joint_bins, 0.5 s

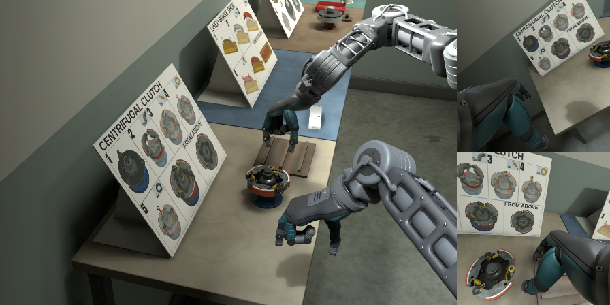R joints 68 82 -74 135 55 -78 108, 451 -299 109, 8 34 -94, 70 -68 -19, 36, tips 15 11 125, 15 82 126, 6 43 74, -10 41 66. L joints 82 54 -79 130 57 -77 60, 469 118 159, 0 0 -100, -95 30 0, 56, tips 15 2 124, 15 -95 126, 6 -44 74, -10 -40 66. Torso joints 289. Base. Camera 656 793 802, -6 -84 -55, -100 7 1

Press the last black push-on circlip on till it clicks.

126 125 138 76 213 139 126 57 128 132 128 128 122 128 128 128 128 128 128 128 128 128 128 128 128 128 128 149 128 128 128 128 128 128 128 128 128 128 128 128 128 128 128 128
